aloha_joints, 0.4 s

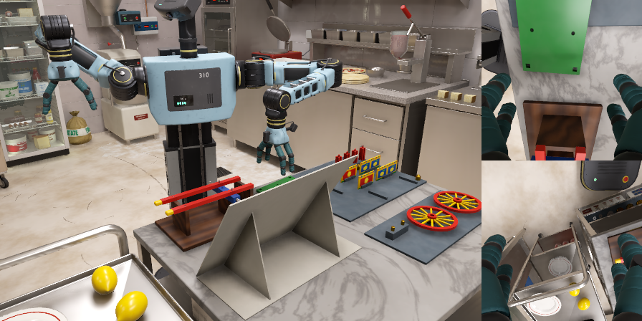R joints 44 132 -20 125 -48 97 104, 263 -394 365, 0 0 -100, 0 100 0, 112, tips 19 -66 131, 19 66 131, -19 66 131, -19 -66 131. L joints 96 68 -103 133 -92 83 85, 348 218 132, -3 -1 -100, 93 36 -3, 105, tips 19 61 131, 19 -60 131, -19 -61 131, -19 61 131. Torso joints 718. Base. Camera 1523 -227 645, -90 25 -37, 28 96 -2
[1.673, 1.187, -1.802, 2.313, -1.604, 1.450, 1.486, 0.94, 0.019, 0.061, 0.131, 0.019, -0.060, 0.131, -0.019, -0.061, 0.131, -0.019, 0.061, 0.131, 0.775, 2.302, -0.347, 2.180, -0.836, 1.689, 1.814, 1.00, 0.019, -0.066, 0.131, 0.019, 0.066, 0.131, -0.019, 0.066, 0.131, -0.019, -0.066, 0.131, 0.718, 0.000, 0.000, 0.000]

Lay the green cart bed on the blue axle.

[1.638, 1.296, -1.830, 2.366, -1.617, 1.458, 1.398, 1.00, 0.019, 0.075, 0.126, 0.019, -0.075, 0.126, -0.019, -0.075, 0.126, -0.019, 0.075, 0.126, 0.774, 2.302, -0.346, 2.180, -0.835, 1.689, 1.814, 1.00, 0.019, -0.066, 0.131, 0.019, 0.066, 0.131, -0.019, 0.066, 0.131, -0.019, -0.066, 0.131, 0.718, 0.000, 0.000, 0.000]
